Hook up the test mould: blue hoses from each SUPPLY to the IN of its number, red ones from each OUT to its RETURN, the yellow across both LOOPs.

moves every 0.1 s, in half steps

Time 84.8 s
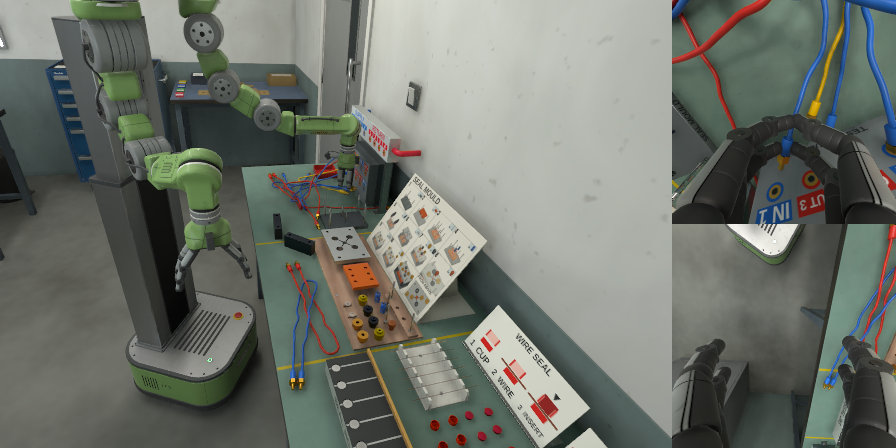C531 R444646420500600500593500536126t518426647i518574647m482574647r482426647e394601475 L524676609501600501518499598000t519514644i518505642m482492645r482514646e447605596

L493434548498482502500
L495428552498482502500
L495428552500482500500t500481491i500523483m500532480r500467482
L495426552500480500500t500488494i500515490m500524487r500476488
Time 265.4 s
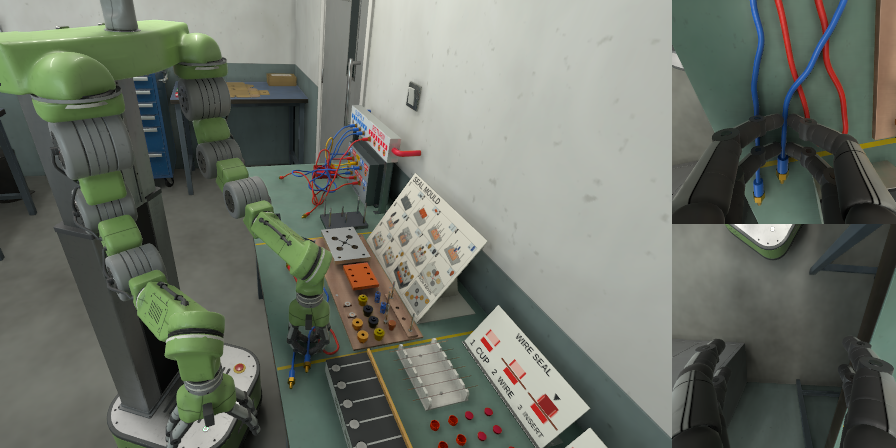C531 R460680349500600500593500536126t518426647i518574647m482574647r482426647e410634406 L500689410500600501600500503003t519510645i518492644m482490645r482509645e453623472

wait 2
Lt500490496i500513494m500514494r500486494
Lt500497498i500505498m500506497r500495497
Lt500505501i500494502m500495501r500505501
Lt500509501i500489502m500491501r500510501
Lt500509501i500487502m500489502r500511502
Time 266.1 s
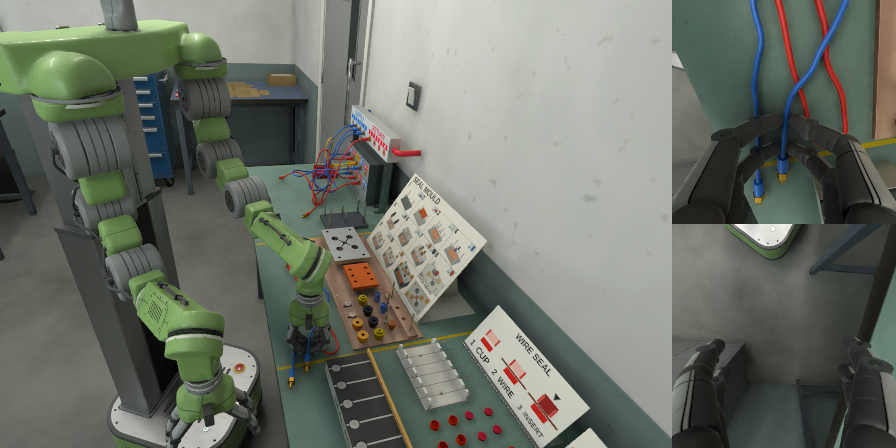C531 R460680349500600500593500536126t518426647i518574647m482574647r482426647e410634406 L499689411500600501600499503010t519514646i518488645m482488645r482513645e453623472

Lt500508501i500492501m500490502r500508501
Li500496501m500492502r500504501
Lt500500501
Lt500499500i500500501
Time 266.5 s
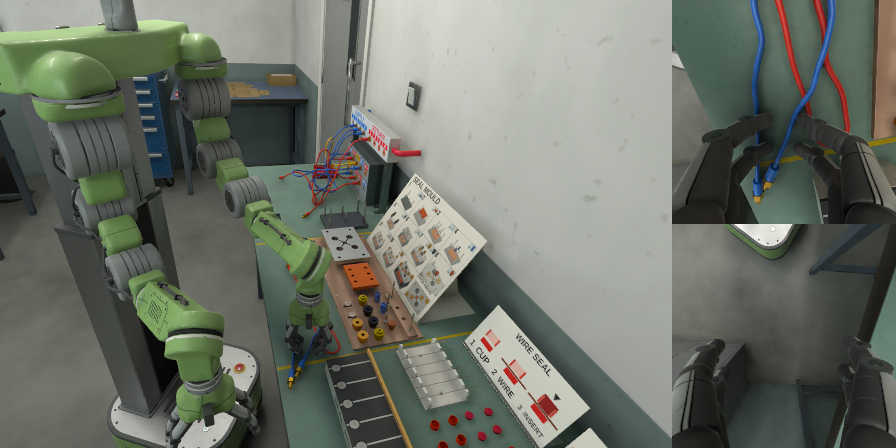C531 R460680349500600500593500536126t518426647i518574647m482574647r482426647e410634406 L500689411501600501600499503025t519521647i518480646m482481646r482520646e453623472

Lt500498500
hold
Lr500499500
hold
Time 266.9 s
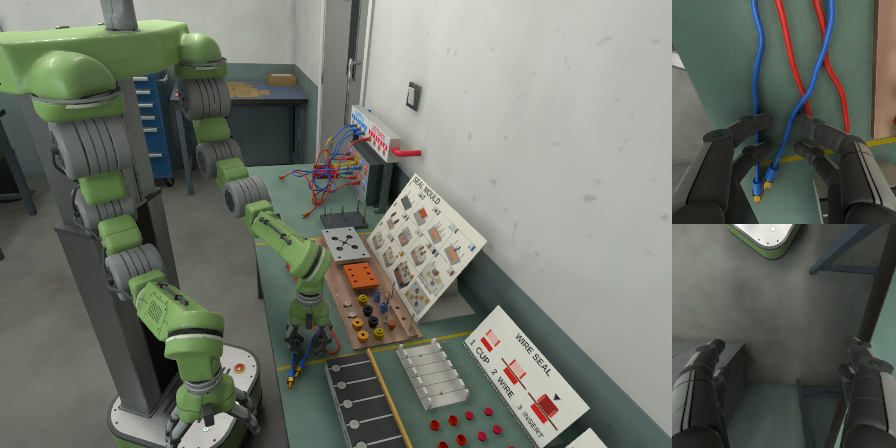C531 R460680349500600500593500536126t518426647i518574647m482574647r482426647e410634406 L500689411500600501600500503023t519519647i518481647m482480647r482520647e453623472

L498498502m500497501
L496492502
L496484494500498502500i500500499m500498501
L497480482m500502500
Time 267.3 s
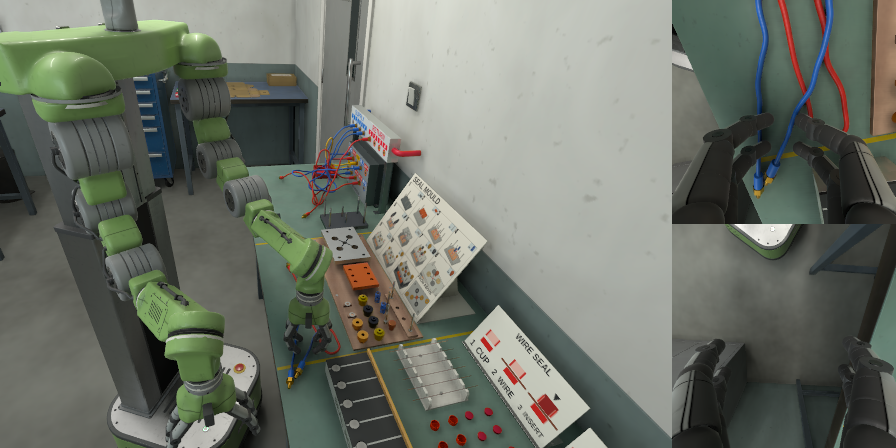C531 R460680349500600500593500536126t518426647i518574647m482574647r482426647e410634406 L499688410500600501600500503023t519519647i518481647m482477647r482519646e453622471

L500484476m500503499
L499490478m500504499
L499494486
hold
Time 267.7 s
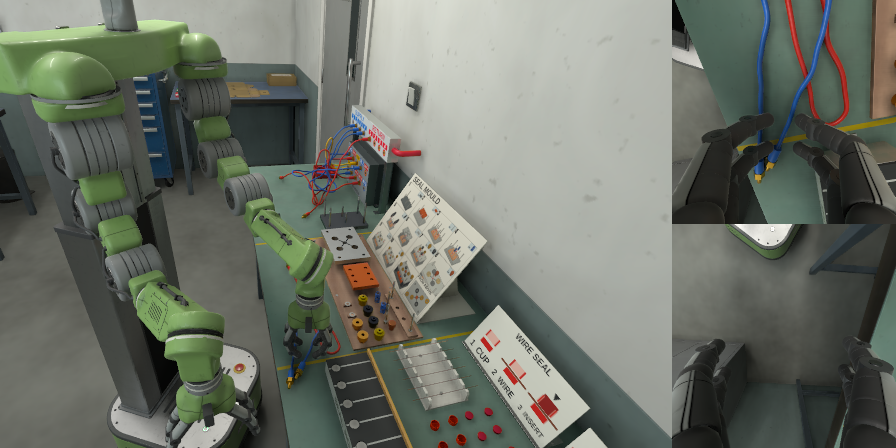C531 R460680349500600500593500536126t518426647i518574647m482574647r482426647e410634406 L499685405499600501600501504022t519519647i518481646m482480647r482519646e455618467

L498498502
hold
hold
L498500498500510500500t500499500m500502500r500499500
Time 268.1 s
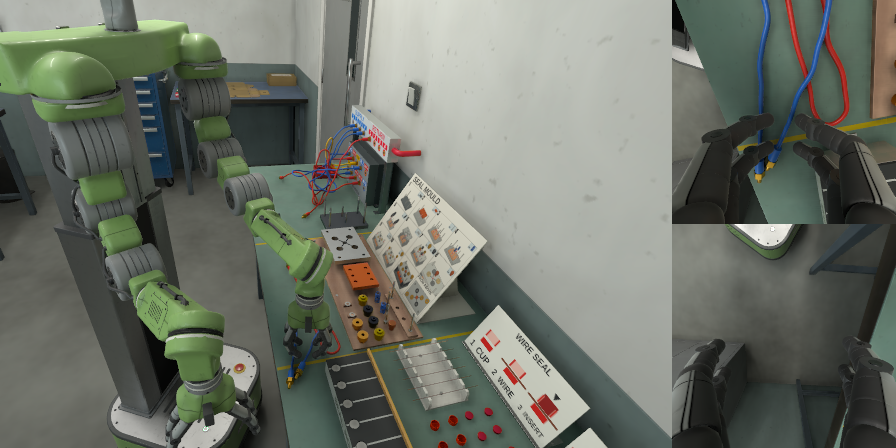C531 R460680349500600500593500536126t518426647i518574647m482574647r482426647e410634406 L499685405499600501600501504022t519519647i518481646m482481647r482519646e455618467

L498500496500522500500t500495499i500506499m500507498r500493498
L498498494500528498500t500499500i500501500m500501500r500499500
L499500492500530498500t500497499i500504499m500504499r500496499
L498502494498530500500t500501500i500499501m500498501r500502501
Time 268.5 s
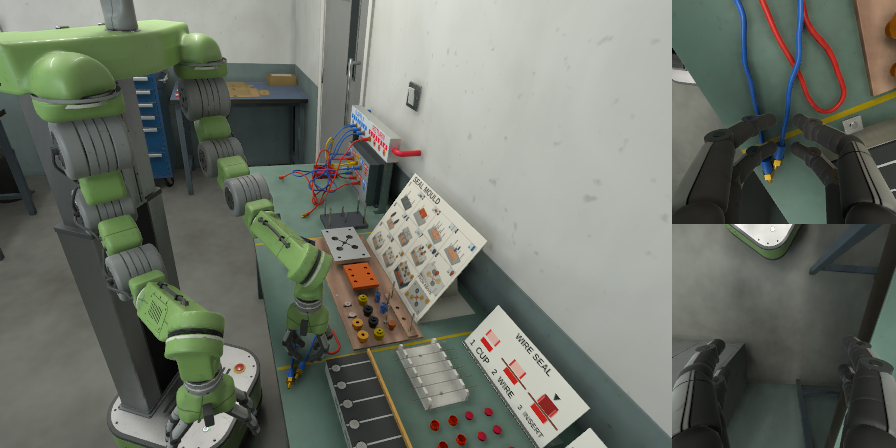C531 R460680349500600500593500536126t518426647i518574647m482574647r482426647e410634406 L499686403500600502598500481016t519516646i518484646m482485646r482516646e455618465

L498504496498526500500
L498510494500516498500
L497514492
L495512490
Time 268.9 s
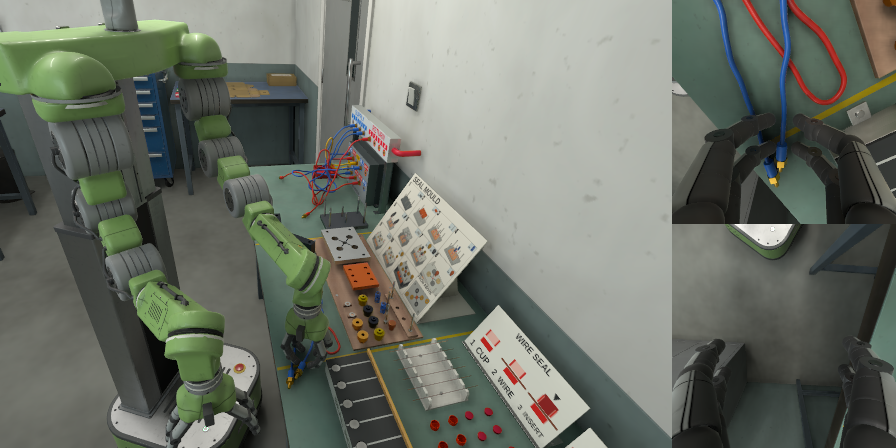C531 R460680349500600500593500536126t518426647i518574647m482574647r482426647e410634406 L499688401501600502596500472019t519517646i518482647m482483647r482517646e455618464

L493506488
L493506490
L494510494m500499500
L496510498
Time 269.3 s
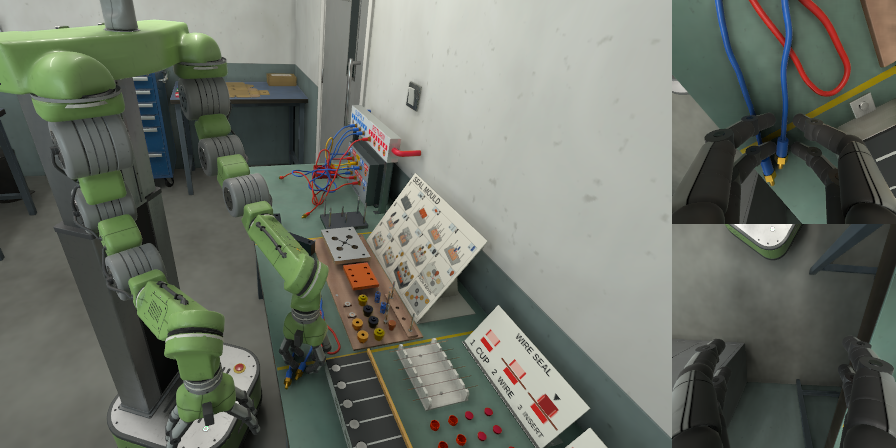C531 R460680350500600500593500536126t518426647i518574647m482574647r482426647e410634406 L498689398501600501596499472018t519517646i518483646m482484646r482517646e456616462

L496510500m500498501
Lr500501501
Lr500502501
Lt500498500i500502500m500500501r500499501
Lt500496501i500504501m500503501r500496501
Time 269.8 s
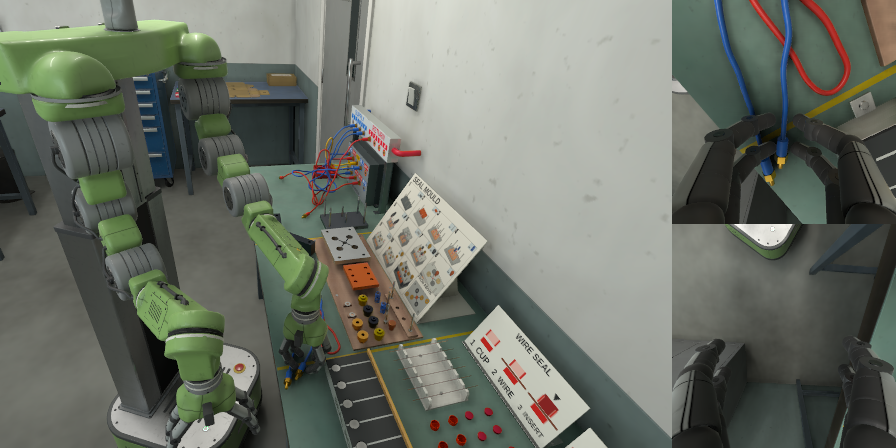C531 R460680350500600500593500536126t518426647i518574647m482574647r482426647e410634405 L498689398501600501596499472018t519517646i518483646m482484646r482516646e456616461

hold
Lt500496500i500505500m500504500r500496500
Lt500494500i500506500m500505500r500495500
Lt500494500i500506500m500505500r500494500
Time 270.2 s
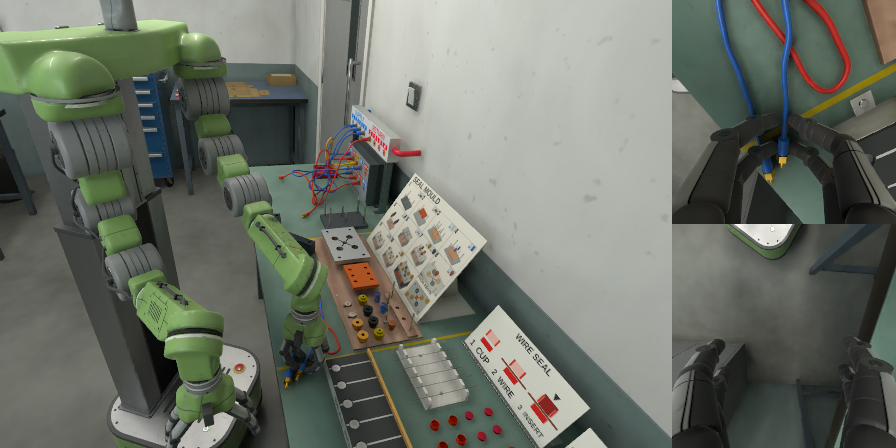C531 R460680349500600500593500536126t518426647i518574647m482574647r482426647e410634405 L498689398501600501596499472006t519510647i518488647m482486647r482513647e456616461

Lt500495500i500505500m500500501r500499500
Lt500494500i500506500
Lt500493499i500507499m500500499
Lt500497499
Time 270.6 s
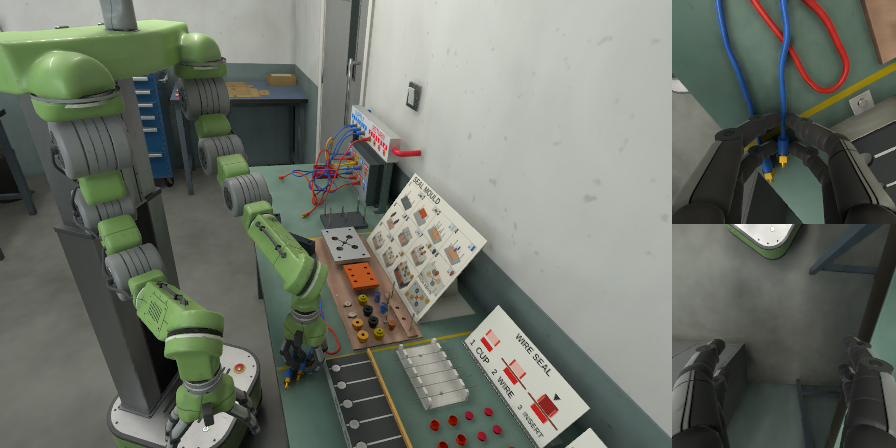C531 R460680349500600500593500536126t518426647i518574647m482574647r482426647e410634405 L498689398501600501596499472003t519508648i518489648m482485647r482513647e456616461

Lt500487494i500517492m500517493r500483493
Lt500477487i500531482m500531485r500470484
Lt500469480i500541471m500540475r500461474
L495502508t500470481i500541472
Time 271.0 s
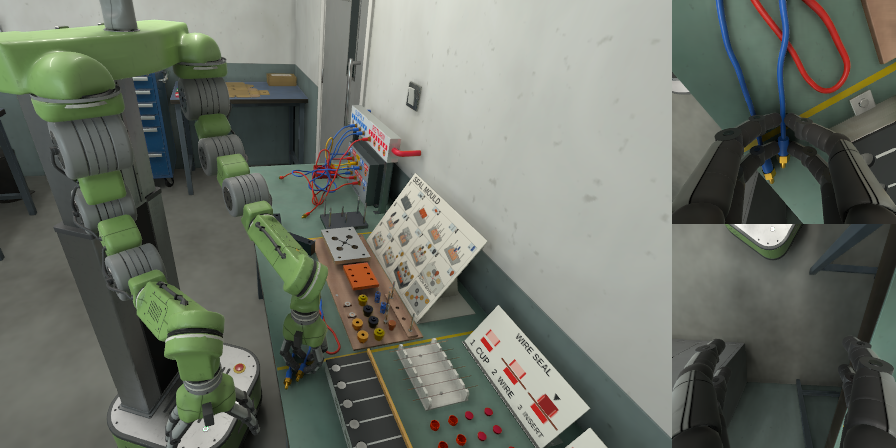C531 R460680349500600500593500536126t518426647i518574647m482574647r482426647e410634405 L498689398501600502596499472002t519507647i518490647m482489646r482511646e456616461

L495490512r500462475
L497474512m500537476
L497462512
L497468512
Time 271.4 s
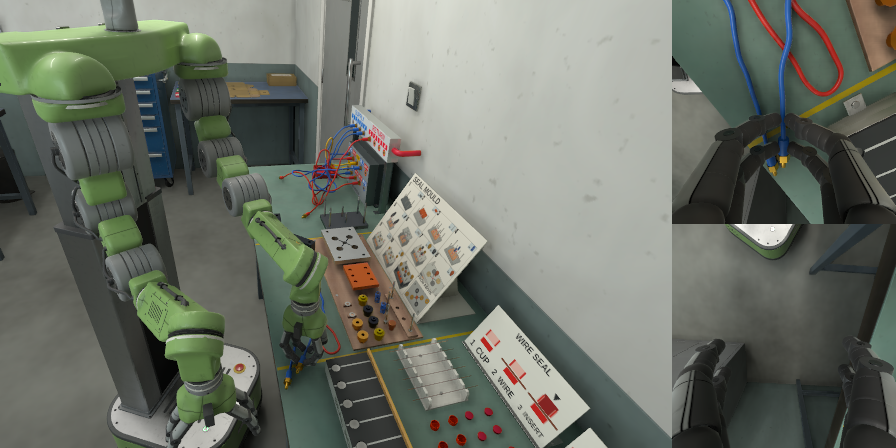C531 R460680349500600500593500536126t518426647i518574647m482574647r482426647e410634406 L498685399501600501596499472002t519507647i518489647m482489646r482511646e454617463

L497478508
L500488504
hold
L498498502
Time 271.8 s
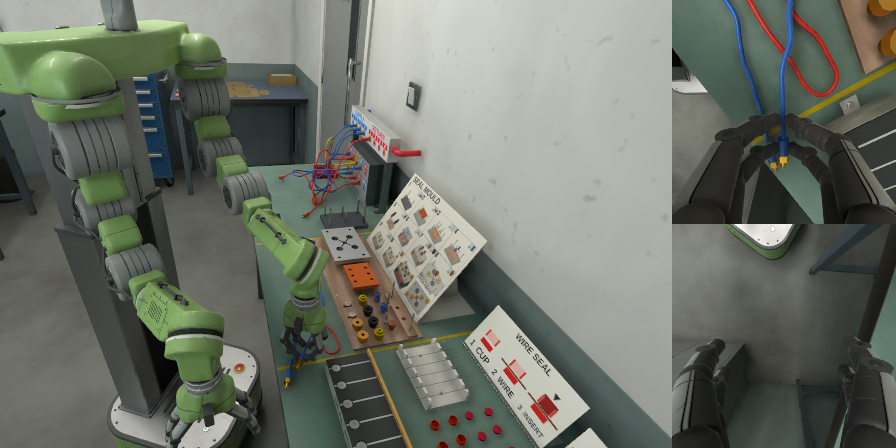C531 R460680349500600500593500536126t518426647i518574647m482574647r482426647e410634406 L498682400501600501596499472002t519507647i518489647m482489646r482511646e454616464

hold
L498498504
hold
L497490508500494500500
L497474514500482500500
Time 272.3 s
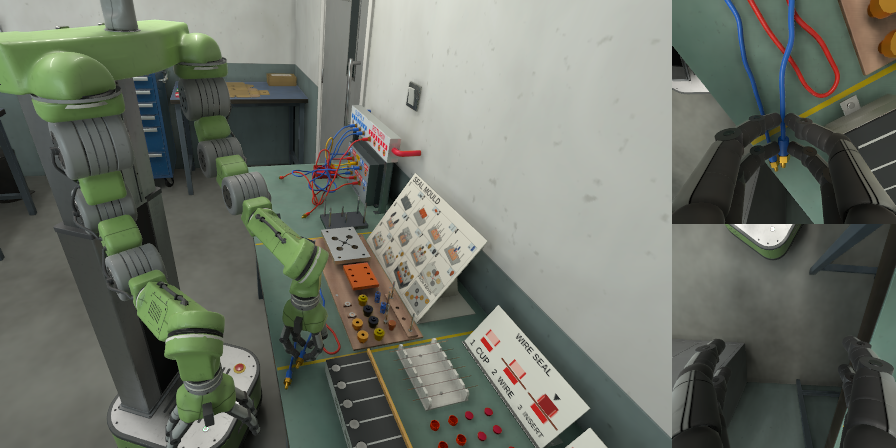C531 R460680349500600500593500536126t518426647i518574647m482574647r482426647e410634406 L498681401501600501596500474002t519507647i518489647m482489646r482511646e454616464

L499458522500470500500
L498446528500460500500
L498438532500454500500
L500436534500454500500
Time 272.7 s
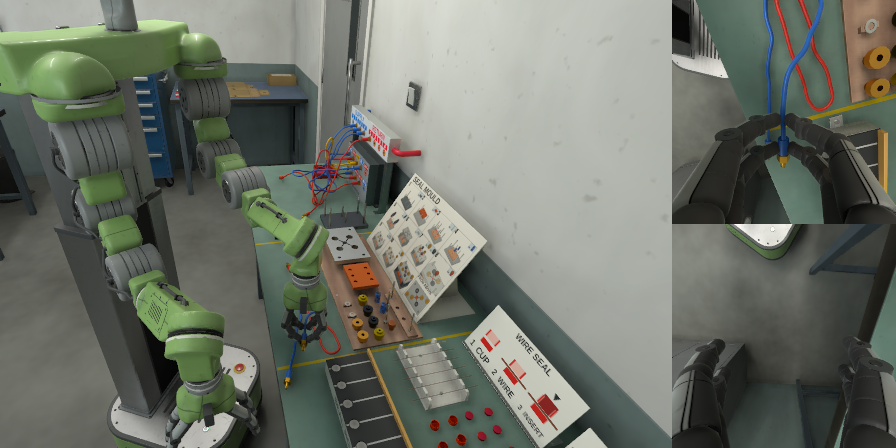C531 R460680349500600500593500536126t518426647i518574647m482574647r482426647e410634406 L498672405501600501600499497002t519507647i518489647m482489646r482511646e453614469

L500440534500454502500
L502446534500454502500
L504454532502456502500
L506464528502454502500
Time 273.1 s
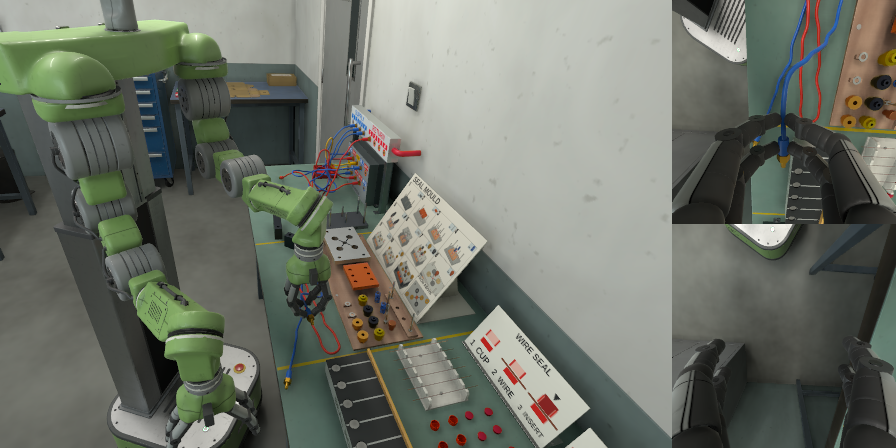C531 R460680349500600500593500536126t518426647i518574647m482574647r482426647e410634406 L498658413500600501593500536002t519507647i518489647m482489646r482511646e452608473

L506470526500454500500
L506472528500454500500
L508472531500454500500
L508472531502454500500
